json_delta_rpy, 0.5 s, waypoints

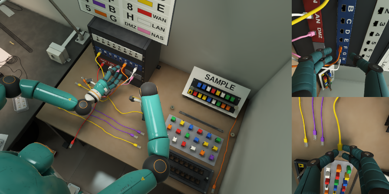R 560 -232 96, 0 0 -100, 98 22 0, 7, tips 0 -13 145, 12 12 146, -12 11 147. L 643 -33 201, 99 -14 -8, 9 2 100, 42, tips 0 30 145, 12 -29 147, -12 -29 147. Base. Camera 162 -394 1171, 40 17 -90, 46 -89 3

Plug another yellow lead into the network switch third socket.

{"right": {"position": {"x": -32.0, "y": 108.9, "z": 51.0}, "rotation": {"roll": 0.0, "pitch": 0.3, "yaw": 22.1}, "grip": 0.00, "thumb": {"thumb_x": 0.0, "thumb_y": 10.1, "thumb_z": -4.2}, "index": {"index_x": 0.0, "index_y": -7.6, "index_z": -2.7}, "middle": {"middle_x": 0.0, "middle_y": -7.3, "middle_z": -3.3}}, "left": {"position": {"x": -37.7, "y": 32.8, "z": -6.5}, "rotation": {"roll": 27.0, "pitch": 0.3, "yaw": 0.6}, "grip": 0.34, "thumb": {"thumb_x": 0.0, "thumb_y": 0.3, "thumb_z": -0.1}, "index": {"index_x": 0.0, "index_y": -0.4, "index_z": -0.4}, "middle": {"middle_x": 0.0, "middle_y": -0.1, "middle_z": 0.0}}, "base": {"forward": -0.1, "left": 0.0, "turn_left": 0.0}}
